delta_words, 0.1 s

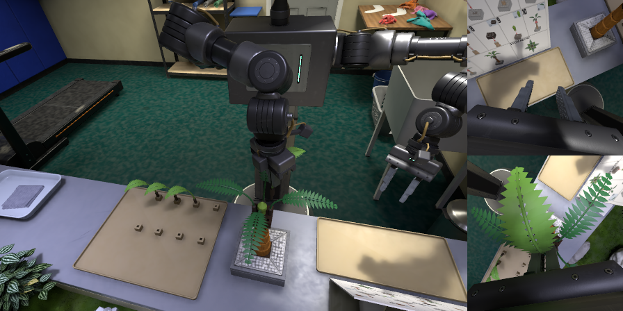R 71 486 444, 10 99 7, 52 1 -85, 4. L 405 572 457, -32 91 -27, -65 0 76, 43. Base. Camera 845, -4 66 75, 100 7 0

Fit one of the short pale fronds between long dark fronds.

R left 2 down 10 near 1 close 4 L right 0 B500500500
